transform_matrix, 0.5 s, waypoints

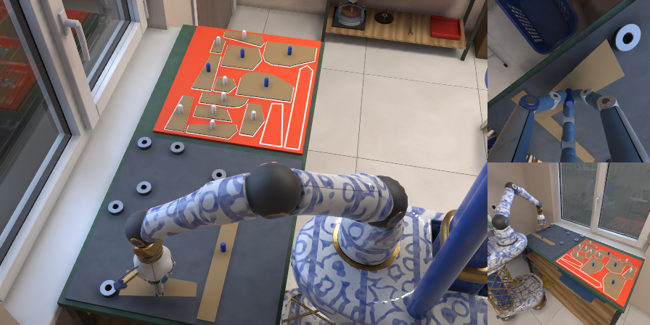R 542 166 82, 0 0 -100, 42 -91 0, 9, tips 0 -12 146, 12 7 146, -10 6 146. Base. Camera 238 661 1233, 12 -61 -78, -98 -19 0
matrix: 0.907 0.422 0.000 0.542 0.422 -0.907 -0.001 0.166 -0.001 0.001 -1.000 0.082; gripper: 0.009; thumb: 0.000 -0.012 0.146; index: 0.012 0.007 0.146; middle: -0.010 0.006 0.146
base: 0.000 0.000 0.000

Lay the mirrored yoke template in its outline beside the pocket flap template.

matrix: 0.660 0.752 0.000 0.490 0.752 -0.660 0.002 -0.006 0.001 -0.002 -1.000 0.096; gripper: 0.000; thumb: 0.000 0.002 0.138; index: -0.007 -0.004 0.134; middle: 0.009 -0.005 0.133
